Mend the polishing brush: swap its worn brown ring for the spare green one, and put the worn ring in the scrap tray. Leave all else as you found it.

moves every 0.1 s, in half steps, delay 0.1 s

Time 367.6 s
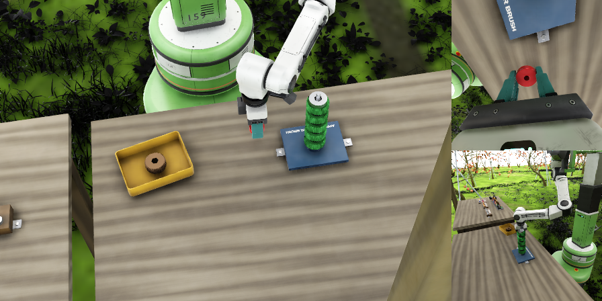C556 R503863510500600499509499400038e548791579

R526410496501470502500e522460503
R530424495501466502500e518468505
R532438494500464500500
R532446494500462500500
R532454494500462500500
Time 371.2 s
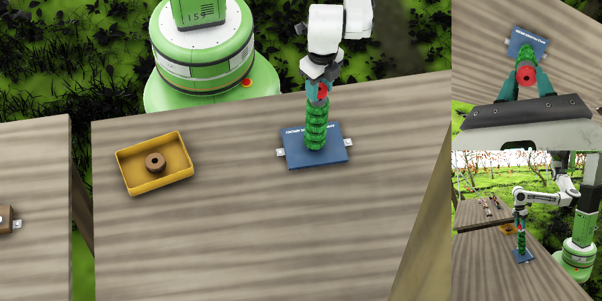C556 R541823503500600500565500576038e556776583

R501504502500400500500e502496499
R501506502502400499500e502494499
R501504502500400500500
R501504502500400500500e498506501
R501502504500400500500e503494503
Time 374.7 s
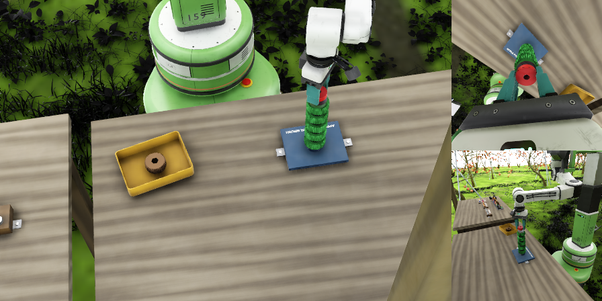C556 R540825503500600500434500425039e559760583

R505502503499614498500
R504502501499606498500
R504502501500568500500
hold
hold
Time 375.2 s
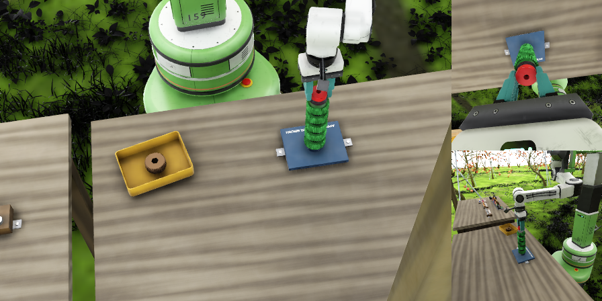C556 R540825503500600501401500486038e560759583

hold
R500500500
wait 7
R500500500500500500510
R500500500500500500508
hold
hold
R498498501500490500500
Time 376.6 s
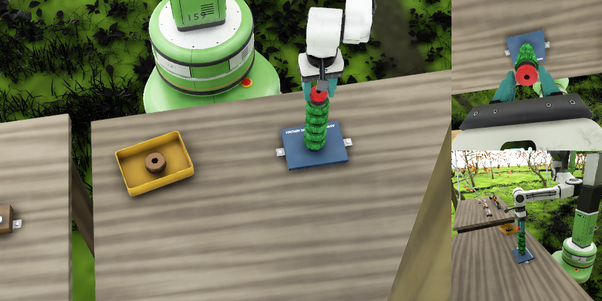C556 R540825503500600501401500486048e560759583

R500500500498450501500
R502502499498410501500
R500500500500392500500e499510503
R500498500500388500500
R500500500500388500500e499510503
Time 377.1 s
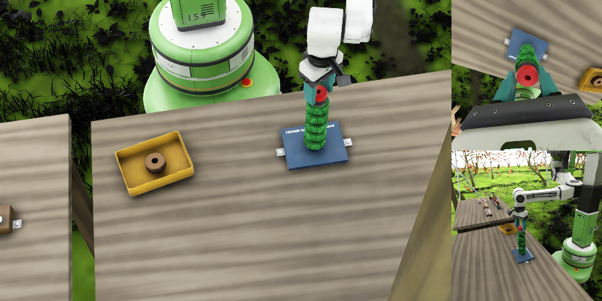C556 R541825503500600500438500422046e559762583

R500500500500388500500
R500498500500388500500e499506498
R498498501500388500500
R500500500502388499500
R500500500502388499500
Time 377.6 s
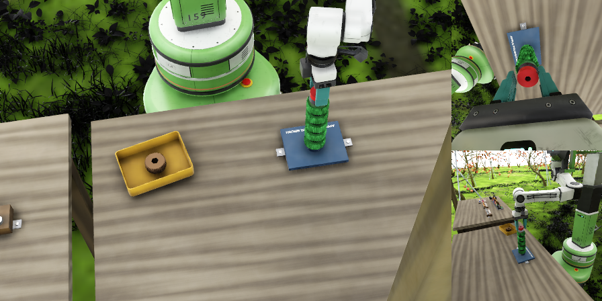C556 R541825503500600500536500407046e559765584

R500500500500388500500e496514501
R500498500500388500500
R500498500500388500500
R498500501500388500500e496518501
R498500501499388498500
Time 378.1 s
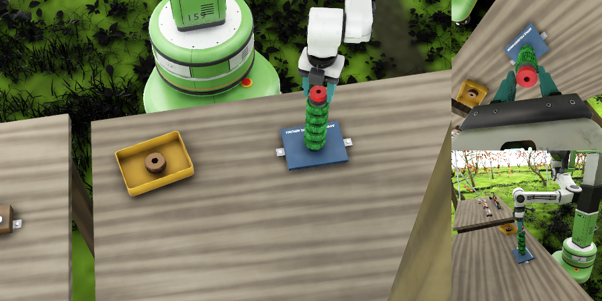C556 R541825503500600500599500484046e558770584

R500498500500388500500
R500498500500390500500e495516497
R500500500500388500500
R500500500500388500500
R500500500500388500500e493520498
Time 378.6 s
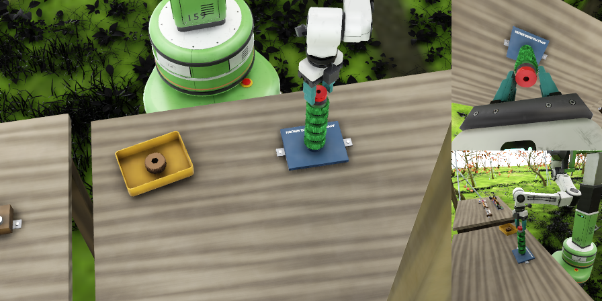C556 R541825503500600500564500577046e556776584

R500498500500388500500
R500498500500388500500e498506501
R498500501500388500500e501498502
R500498500500388500500
R498500501500388500500e500502500
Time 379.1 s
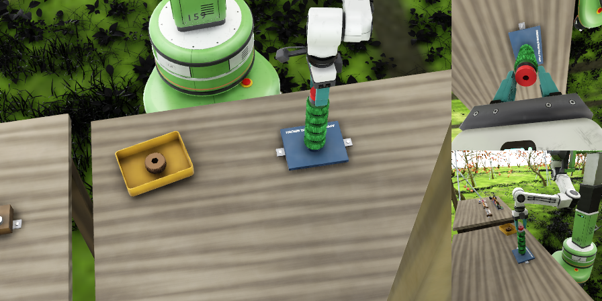C556 R541825503500600500467500594046e555779583

R500500500500388500500e503496501
R501498502500388500500
R500498500500400500500e492520501
R500500500500440500500
R500500500500478500500
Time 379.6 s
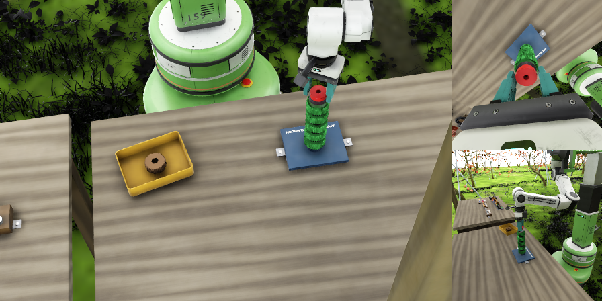C556 R541825503500600500406500535046e554781583

hold
R500500500499500498485
hold
hold
hold
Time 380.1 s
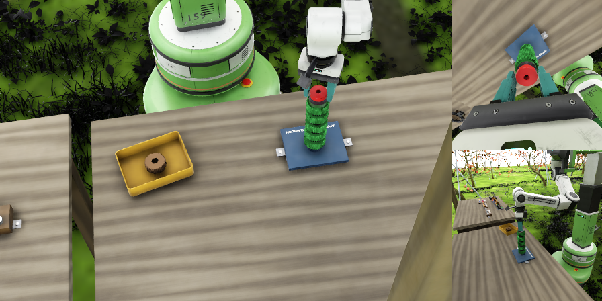C556 R541825503500600500405500533040e554781583

hold
hold
R500498500500512500491
R500498500500552500500e506484500
R500498500500590500500
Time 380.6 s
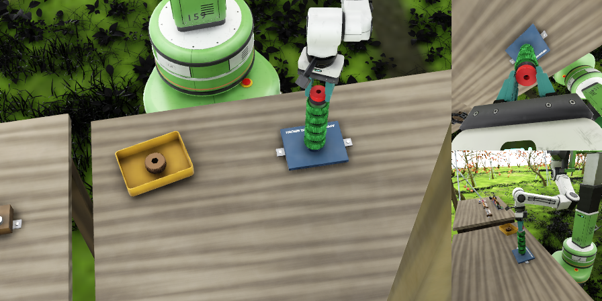C556 R541825503500600500412500548039e554780583

R498498501500608500500e511472501
R498498501500612500500
R498498501500612500500
R499498503502612499500e508474498
R497498503502612499500
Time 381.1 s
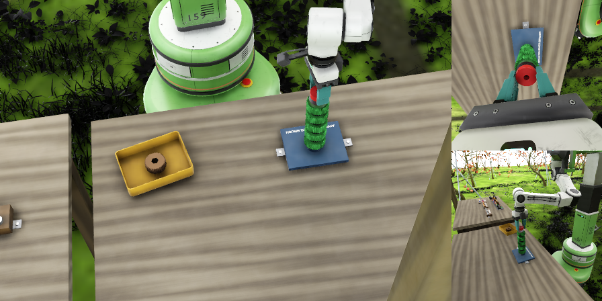C556 R541825503500600500494500600039e557773584

R497498503502612499500
R497498503502612499500e506478500
R497498505502614499500
R497498505502614499500e505480503
R498498507502612499500
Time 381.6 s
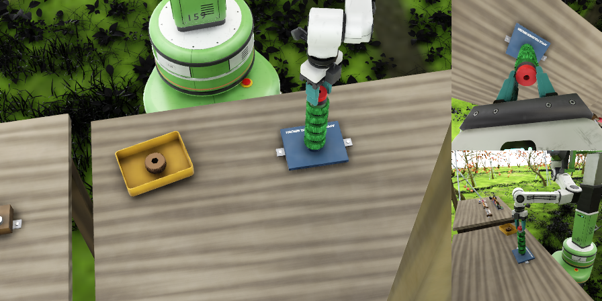C556 R541825502500600499583500555039e558768583

R498498507502612499500e505480503
R498498507502612499500
R500498506501612497500e504480501
R500498506501612497500
R500498506501612497500e504480501
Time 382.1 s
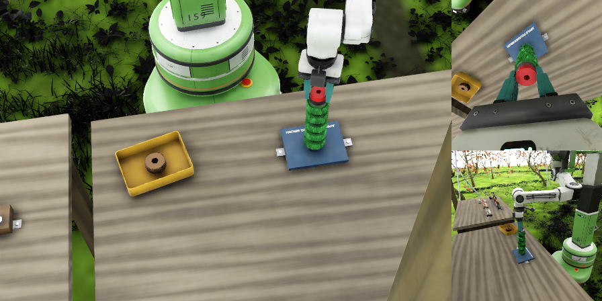C556 R540825502499600500590500456039e559764583

R502498508501612497500
R502498508499612498500
R504498505499612498500e503484501
R504498505499612498500
R504498505499612498500
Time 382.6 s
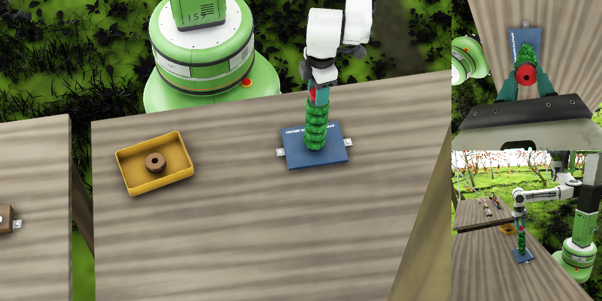C556 R540825503499600500508500400039e559761583

R503498503499612498500
R505498503499612498500e499510504
R505498503499612498500
R504498501499610498510
R504498501498610501508
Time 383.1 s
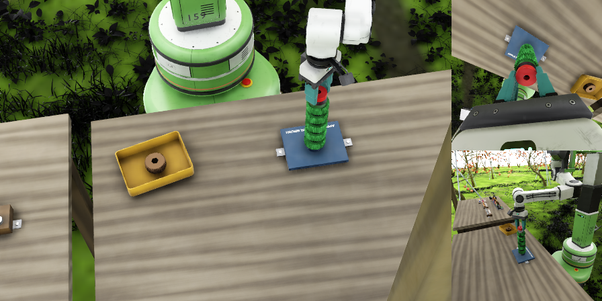C556 R540825503500600501418500442039e559761583

R503498501498602501500e503488501
R503498501497562499500
hold
R500500500500504500500
hold
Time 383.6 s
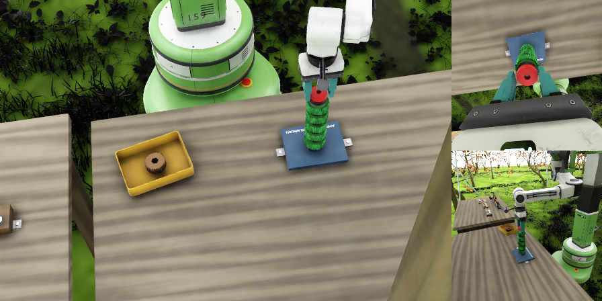C556 R541825503500600500401500487047e560760583

hold
hold
R500498500500452500500
R500498500500406500500
R500500500500390500500e499510503
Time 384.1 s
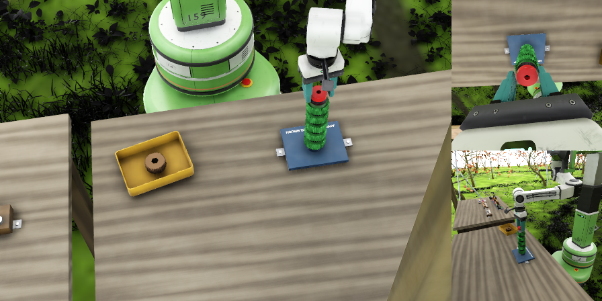C556 R541825503500600500411500455047e559761583

R500500500500390500500
R500500500500388500500
R500500500500388500500e499510503
R500498500500388500500
R499498503500388500500
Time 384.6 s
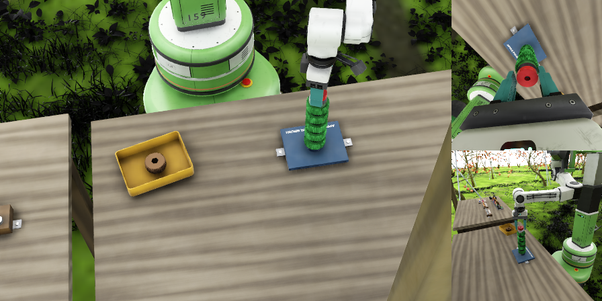C556 R541825503500600500493500400047e559764583

R499500503500388500500e497512499
R500498500500388500500
R500498500500388500500
R500500500500388500500
R500500500500388500500e496516499
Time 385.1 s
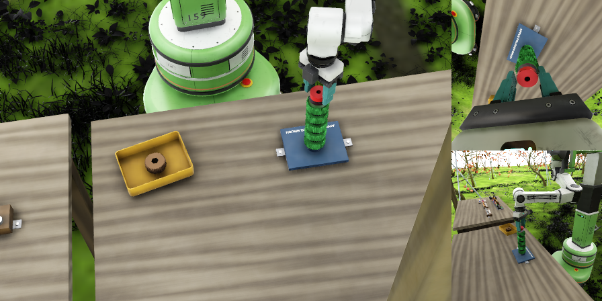C556 R541825503500600500582500443047e558769584

R500500500502388499500
R500500500500388500500
R498500501500388500500e496518499
R500498500500388500500
R500498500500388500500
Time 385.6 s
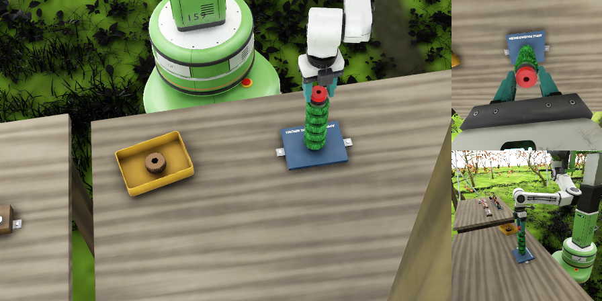C556 R541825503500600500591500542047e557774584

R500500500500388500500e493518498
R498500501500388500500
R500498500500388500500
R498500501500388500500e497506499
R500500500500388500500e502494499
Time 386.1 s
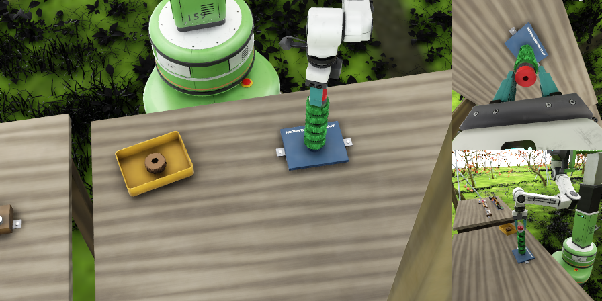C556 R541825503500600500510500600047e555779583

R500500500500388500500e500500500
R500500500500388500500e501498502
R500498500500388500500e500502500
R500498500500388500500
R500500500500396500500e491522499
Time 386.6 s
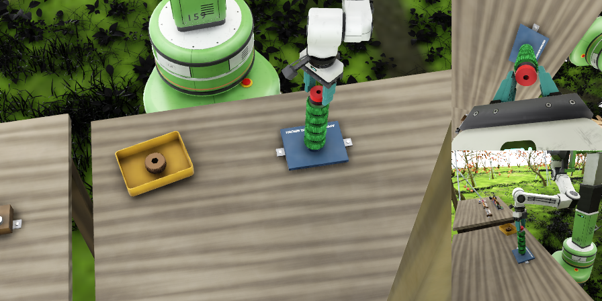C556 R541825503500600500419500559047e554780583

R498500501500436500500
R500500500499476498500
hold
R498498501500500500485
hold
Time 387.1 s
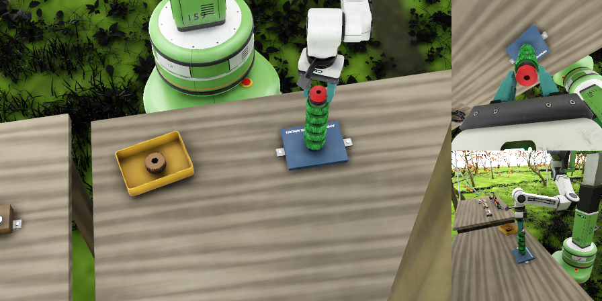C556 R541825503500600500405500533047e554782583

hold
hold
hold
hold
R501500502500508500500
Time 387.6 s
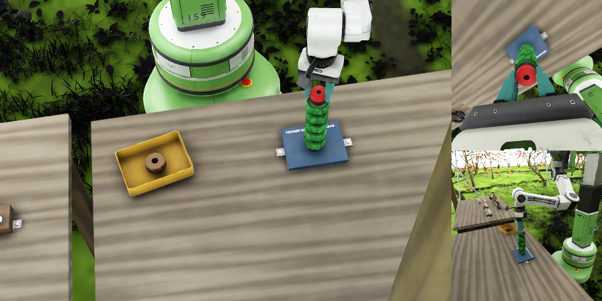C556 R541825503500600500406500533039e554782583

R500500500500546500500
R500500500500588500500e509480501
R500500500500608500500
R499500503500612500500e509474503
R499500503500612500500
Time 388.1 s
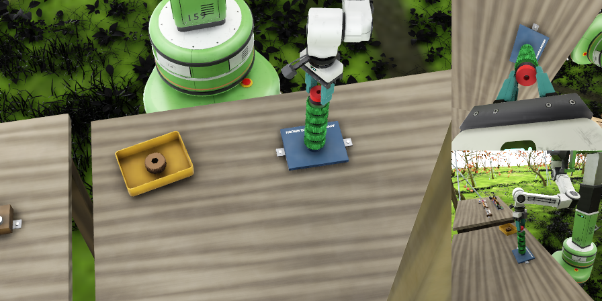C556 R541825503500600500453500588039e555777583

R499500503500612500500e509474501
R499500503500612500500
R499500503500612500500
R497500503502612499500e506478500
R497500505502612499500
